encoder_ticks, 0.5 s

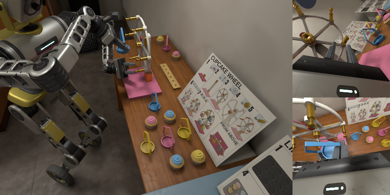R joints 101 -1 -76 104 -115 83 -114, 381 169 316, 52 44 -74, 64 -77 0, 2. L joints -1 70 -63 121 81 75 62, 365 267 137, 92 -14 36, 30 -33 -89, 32. Torso joints 341. Base. Camera 786 -503 768, -30 65 -70, 91 41 0
3193,2037,1180,3233,737,2991,756,2,2040,2847,1333,3419,2969,2899,2758,32,341,0,0,2048

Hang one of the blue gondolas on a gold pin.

3202,2007,1180,3175,735,2981,742,0,2040,2847,1333,3419,2969,2899,2758,32,341,0,0,2048
